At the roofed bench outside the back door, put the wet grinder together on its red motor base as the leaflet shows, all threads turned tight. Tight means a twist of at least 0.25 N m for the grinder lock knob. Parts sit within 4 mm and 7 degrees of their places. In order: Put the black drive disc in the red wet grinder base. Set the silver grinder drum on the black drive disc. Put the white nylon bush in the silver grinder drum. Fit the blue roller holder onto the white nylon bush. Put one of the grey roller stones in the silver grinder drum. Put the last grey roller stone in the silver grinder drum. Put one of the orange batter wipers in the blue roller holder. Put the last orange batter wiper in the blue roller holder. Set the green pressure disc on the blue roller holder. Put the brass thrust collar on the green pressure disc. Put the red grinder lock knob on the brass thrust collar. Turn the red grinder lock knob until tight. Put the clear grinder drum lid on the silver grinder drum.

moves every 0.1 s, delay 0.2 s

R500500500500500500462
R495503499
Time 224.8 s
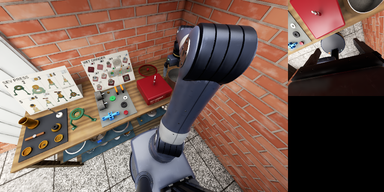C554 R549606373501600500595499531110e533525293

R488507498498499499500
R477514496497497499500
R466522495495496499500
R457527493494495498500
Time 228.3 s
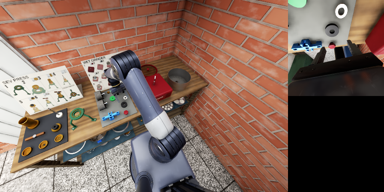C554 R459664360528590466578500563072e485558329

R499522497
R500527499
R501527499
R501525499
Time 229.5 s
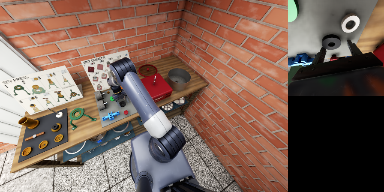C554 R458683359528590466578500563072e480569335

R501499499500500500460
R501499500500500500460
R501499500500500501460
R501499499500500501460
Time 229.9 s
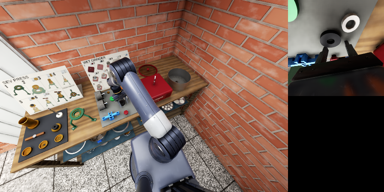C554 R458683359528590467578499563056e479569334

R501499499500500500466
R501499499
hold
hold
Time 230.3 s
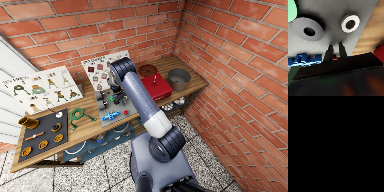C554 R458683359527590466578500563020e480569334

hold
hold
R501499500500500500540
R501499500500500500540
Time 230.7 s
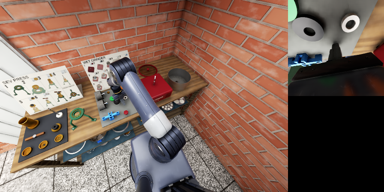C554 R458683359527590466578500563000e480569334

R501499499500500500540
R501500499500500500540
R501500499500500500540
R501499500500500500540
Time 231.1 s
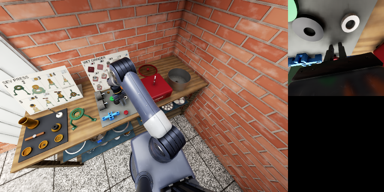C554 R458683359528590466578500563022e480569334

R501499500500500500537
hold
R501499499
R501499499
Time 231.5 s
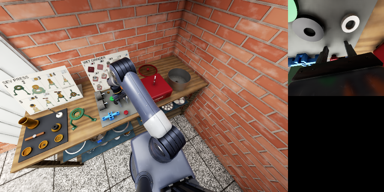C554 R458683359528590466578500563053e479569334

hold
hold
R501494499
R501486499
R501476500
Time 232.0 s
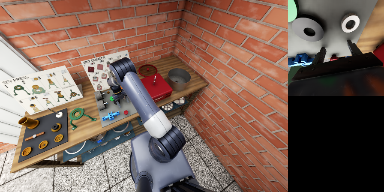C554 R458683359528590466578500563072e479569334

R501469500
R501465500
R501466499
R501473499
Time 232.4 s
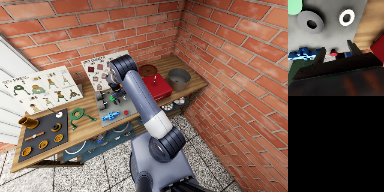C554 R458674359528590466578500563072e482563332

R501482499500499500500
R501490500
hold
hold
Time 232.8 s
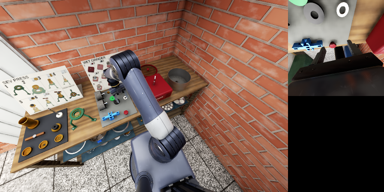C554 R458663359528590467577500563072e484557328

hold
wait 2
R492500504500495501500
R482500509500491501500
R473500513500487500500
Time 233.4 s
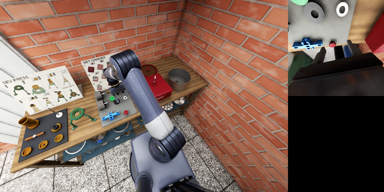C554 R458662359528590467577500564072e485557328

R470500515500486500500
R475500512500488500500
R484499508500492500500
R491499505500495500500
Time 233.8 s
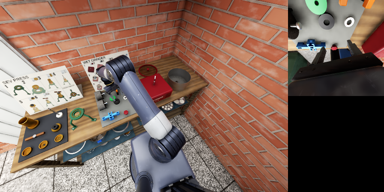C554 R448662364533590472565500576072e478564329

R496500502
R499499501
hold
hold
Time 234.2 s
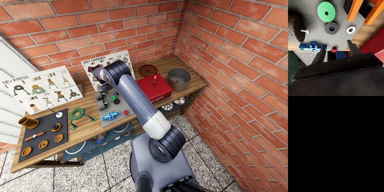C554 R442662367536590474558500581072e474569330

hold
R499506499501493501500
R498513500501486501500
R498520500500485500500
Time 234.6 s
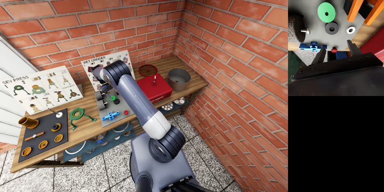C554 R442662367536590475557500582072e474569330

R499526501500489500500
R500530500500494500500
R500530499
R501525499
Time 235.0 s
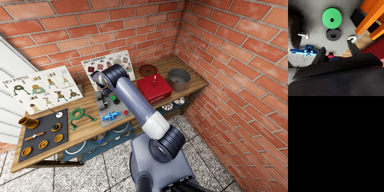C554 R441672368540590482541500591072e471574329

R501517500
R501510500
R501505499
R501501499
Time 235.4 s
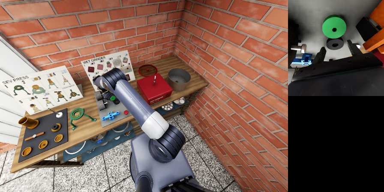C554 R441682368540590482540500592072e468580331

hold
R501499500500500500460
R501499500500500500460
R501499499500500500460
R501499499500500500460
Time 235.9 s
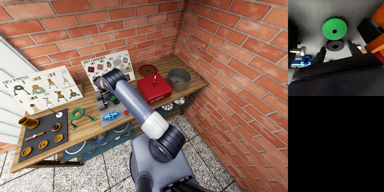C554 R441683367540590482540500592072e468581331

R501499499500500500460
R502499500500500500490
R502499500500500501490
R501499500500500501490
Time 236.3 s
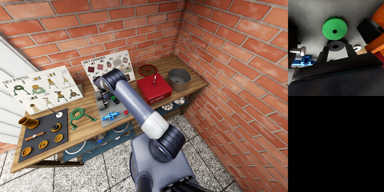C554 R441683367540590482540500592054e468581331

hold
hold
R501499499
hold
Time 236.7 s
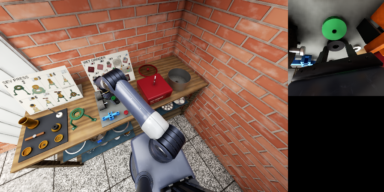C554 R441683368539590482540500592054e468581332

hold
R504491500
R509481502
R519471506500499500500
R529465509
R538460512500499500500
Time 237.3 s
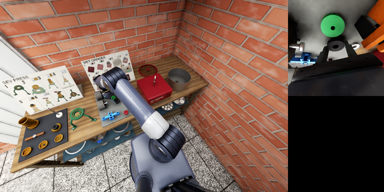C554 R442680368539590482540500592054e470578331

R543459514
R547461516500499499500
R549464516500498499500
R551467516
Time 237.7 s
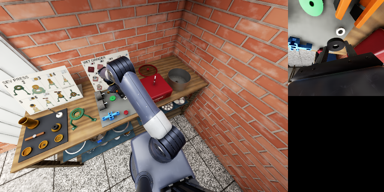C554 R457664373539590483539500592054e480563331

R552468517500499500500
R552469517500498500500
R552470517
R553469517
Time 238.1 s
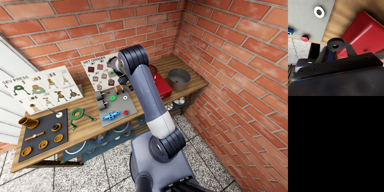C554 R479649381540590484537500593054e494552330

R551470517500498500500
R552470517
R551471517
R545476515501499499500
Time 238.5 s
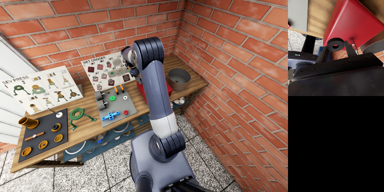C554 R501636388540590485535501594054e507545328

R537483512500498499500
R526493508
R516503505
R509505502
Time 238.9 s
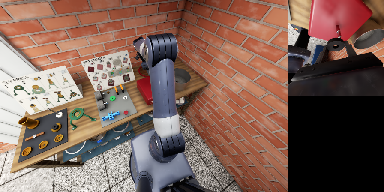C554 R518627395540590485533500594054e516542328

R505503500
R502501499
hold
hold
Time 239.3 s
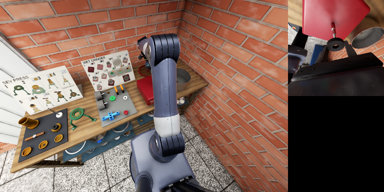C554 R525627397541590485532501595054e518543329

hold
hold
R500500499
hold
hold
hold
R500499499
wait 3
R501507500
R500516500501500501500
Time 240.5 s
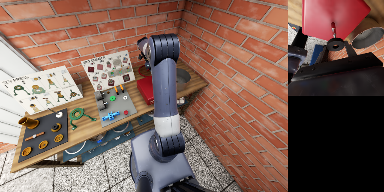C554 R525628397541590485532501595054e518543329

R500522500
R501524500
R501525499
R500526499
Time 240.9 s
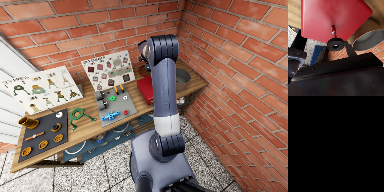C554 R525634397540591486532500595054e517545331

R500526499
R501526499
R501525499
R500525499
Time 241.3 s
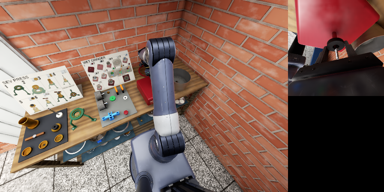C554 R525644397540591486532500595054e516549335

R500519499
R500513499
R500508499
R500505499
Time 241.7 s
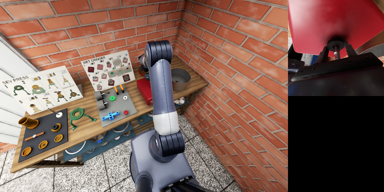C555 R525656397540590486532500595054e516553339

hold
hold
R500499499500500500500
hold
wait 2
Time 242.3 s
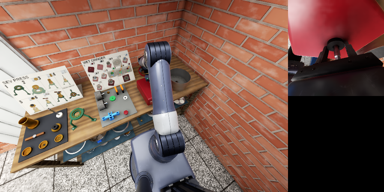C554 R525658397541590486532500595054e515554340

R501499499500500500512
hold
hold
hold
R500496500
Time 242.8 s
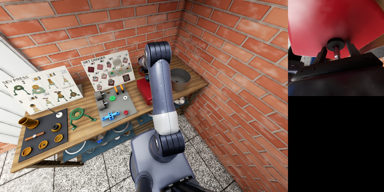C554 R525658397541590486532500595066e515554340

R500489500500500501500
R500479499
R501468499
R501462499
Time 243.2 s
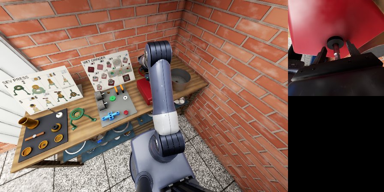C555 R525655397540590486532500595066e516553339

R501460499
R503463500
R508468500501500502500
R517479500501499504500
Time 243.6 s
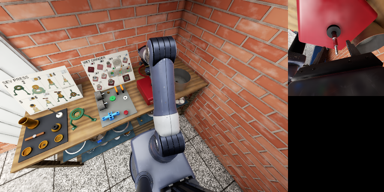C554 R525639397540591486532500595066e517547333

R529495500502497505500
R539510501502496507500
R549519502503496510500
R556523502504495512460
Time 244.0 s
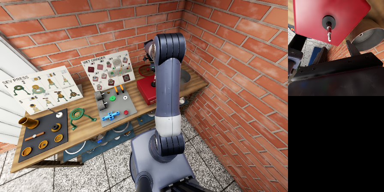C554 R534633398535593489529500596066e522542329

R558524501504495512500
R557524501503495512500
R555523502503495511500
R552522502503495511500
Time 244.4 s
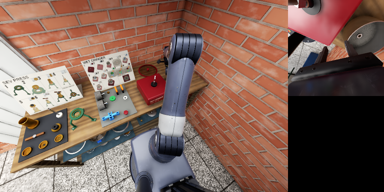C554 R555642399520598495523500597057e536543329

R544518501502496509500
R534514500502497507500
R521509500501498504500
R513505499501498502500
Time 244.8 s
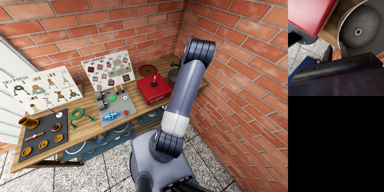C554 R577651400504600499516501599026e551549333

R508502500501499501500
R504501499500500501500
hold
hold
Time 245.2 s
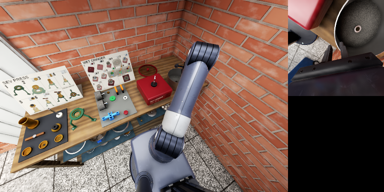C554 R584655400499600500514500599026e556552334

hold
hold
hold
R499499500
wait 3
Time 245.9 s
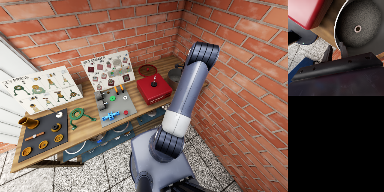C554 R584655400499600500514500599026e556552334

R497509500
R496520501501500499500
R497529501
R499532500
R500534500
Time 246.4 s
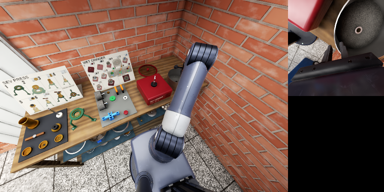C554 R583659401500600500514500599026e556554336

R500533499
R499527499
R499518499
R500510499
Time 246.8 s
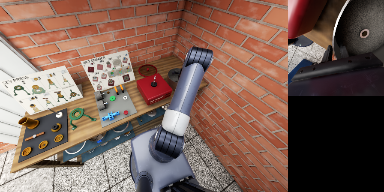C555 R583674401500600500514500599026e558561341

R500505499
hold
R500500499
R500499499500500500474
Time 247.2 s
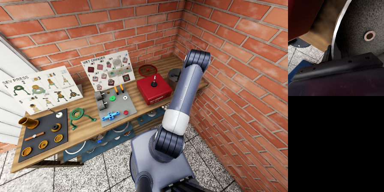C554 R583679401500600500514500599026e559564343

hold
hold
hold
hold
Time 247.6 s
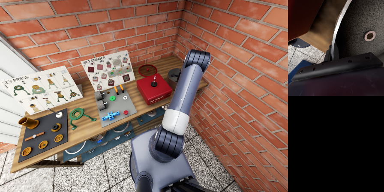C554 R583680401500600500514500599013e559564343

hold
hold
hold
R500490500
R500479500
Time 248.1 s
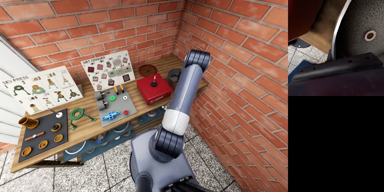C554 R583680401500600500514500599003e559564343

R500464501
R500453502
R498444504
R495437501
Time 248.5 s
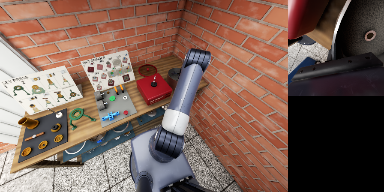C555 R582674399499600492514508599004e558563342

R490438498
R486444496
R480449493
R477450492507499499500
